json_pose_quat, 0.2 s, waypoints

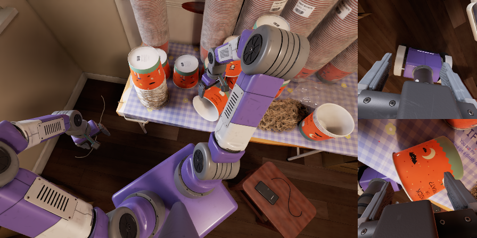R 315 -412 910, 0 0 -100, 0 -100 0, 94. L 403 148 878, 1 -1 -100, 5 -100 1, 90. Camera 18 -32 1622, 32 -22 -92, -56 -83 0
{"right": {"position": [0.315, -0.412, 0.910], "rotation": [0.000, 1.000, 0.000, 0.000], "gripper": 0.094}, "left": {"position": [0.403, 0.148, 0.878], "rotation": [0.006, 1.000, 0.024, 0.004], "gripper": 0.090}}

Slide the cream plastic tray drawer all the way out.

{"right": {"position": [0.315, -0.412, 0.909]}, "left": {"position": [0.415, 0.114, 0.864], "rotation": [0.021, 0.996, 0.090, 0.010], "gripper": 0.058}}
